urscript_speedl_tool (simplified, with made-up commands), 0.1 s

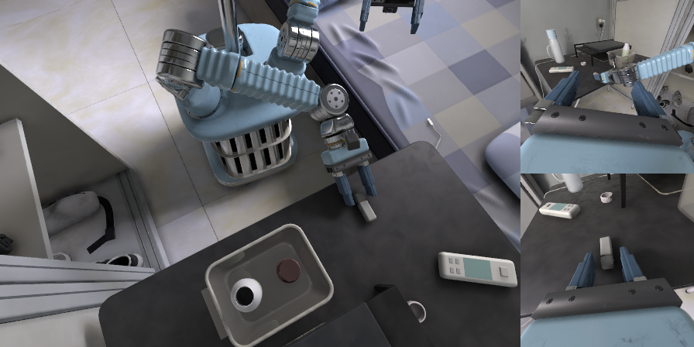R 220 632 180, 35 42 -84, -92 0 -39, 46. L 270 462 515, -26 7 -96, -95 17 27, 94. Camera 654, -1 94 35, 100 2 0

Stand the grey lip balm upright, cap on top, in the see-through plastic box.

right: speedl(in_tool([0.000, 0.000, 0.000, 0.00, 0.00, 0.00]), a=5)
right: rq_move(129)
left: speedl(in_tool([0.000, 0.000, 0.000, 0.00, 0.00, 0.00]), a=5)
left: rq_move(0)
